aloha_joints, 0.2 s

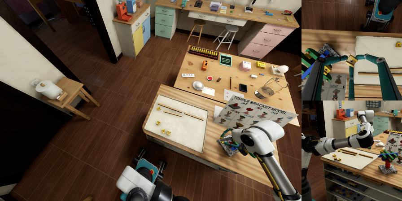R joints 136 66 -101 116 111 -102 -20, 536 -340 208, 0 1 -100, 34 94 1, 30, tips 0 -21 199, 19 10 199, -20 10 199. Torso joints 191. Base. Camera 222 24 930, 41 24 -88, 50 -87 -1
[2.378, 1.160, -1.754, 2.021, 1.943, -1.786, -0.343, 0.17, 0.000, -0.021, 0.199, 0.019, 0.010, 0.199, -0.020, 0.010, 0.199, 0.191, 0.000, 0.000, 0.000]

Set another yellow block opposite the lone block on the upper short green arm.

[2.377, 1.231, -1.754, 1.908, 1.882, -1.863, -0.412, 0.09, 0.000, -0.019, 0.198, 0.013, 0.009, 0.197, -0.014, 0.008, 0.198, 0.191, 0.000, 0.000, 0.000]
